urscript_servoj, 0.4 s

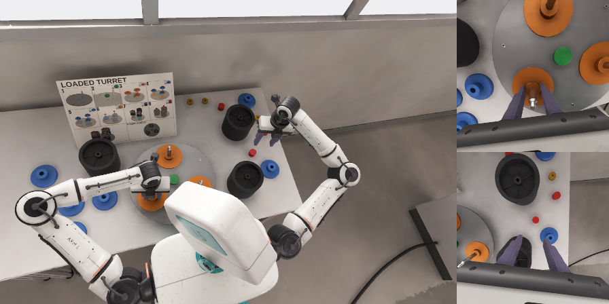R joints 116 61 -96 97 -75 106 -128, 441 -345 203, 0 0 -100, -25 -97 0, 57. L joints 111 37 -107 123 102 -78 70, 355 125 72, 0 0 -100, -21 -98 0, 39. Torso joints 329. Base. Camera 32 146 1196, 35 -30 -89, -28 -94 20
servoj([2.0315, 1.0675, -1.6699, 1.6946, -1.3103, 1.8467, -2.2405]) # right
rq_move(142) # right
servoj([1.9323, 0.6505, -1.8670, 2.1420, 1.7795, -1.3600, 1.2160]) # left
rq_move(177) # left
set_torso([0.329])
set_base([0.000, 0.000, 0.0000])

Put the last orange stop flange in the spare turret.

servoj([1.9147, 0.6489, -1.8785, 2.1452, 1.7539, -1.3473, 1.2237]) # left
rq_move(141) # left
